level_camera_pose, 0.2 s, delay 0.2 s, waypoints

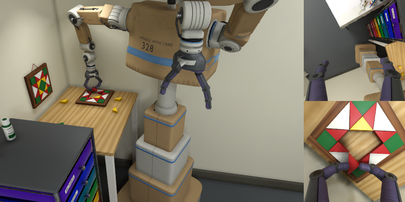R -380 797 1423, 1 100 0, -80 1 -60, 21, tips 0 -20 130, 0 18 131. L 108 360 604, 0 100 0, -86 0 51, 126, tips 0 75 146, 0 -74 147. Base. Camera 840, 1 53 85, 100 -3 0
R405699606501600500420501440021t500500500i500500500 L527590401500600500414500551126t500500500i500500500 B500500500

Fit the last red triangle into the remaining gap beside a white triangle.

R405702606501600500420501440006t500505497i500493496 B500500499
